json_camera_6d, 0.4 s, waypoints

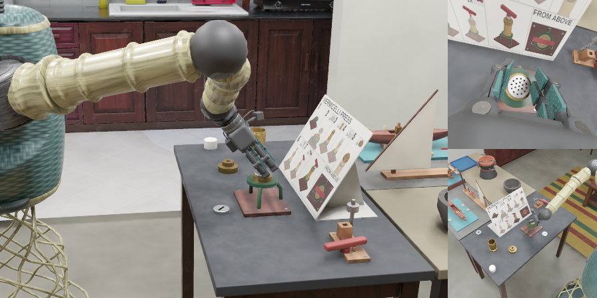R 120 45 1843, 61 73 31, 7 34 -94, 45. Camera 791, 2 -94 -34
{"arm": {"position": [0.120, 0.045, 1.843], "rotation": [0.788, -0.596, -0.156, 0.074, 0.342, -0.937], "gripper": 0.045}}

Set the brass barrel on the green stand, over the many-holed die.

{"arm": {"position": [0.120, 0.042, 1.842], "rotation": [0.788, -0.596, -0.156, 0.074, 0.342, -0.937], "gripper": 0.076}}
